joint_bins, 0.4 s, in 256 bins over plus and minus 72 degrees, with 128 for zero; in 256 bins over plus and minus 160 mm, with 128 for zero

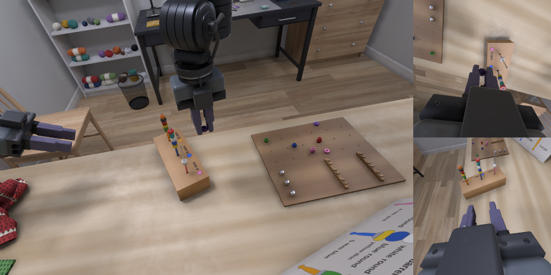R joints 2 68 -65 99 -20 28 10, 211 -225 191, 7 85 -52, 100 -7 0, 30. L joints -14 6 -27 109 -18 -94 44, 298 84 198, 0 0 -100, -2 -100 0, 15. Torso joints 786. Base. Camera 648 17 512, -70 14 -70, 29 95 -10

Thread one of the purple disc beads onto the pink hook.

128 128 128 128 128 128 128 83 138 126 112 118 131 128 136 0 128 128 128 128
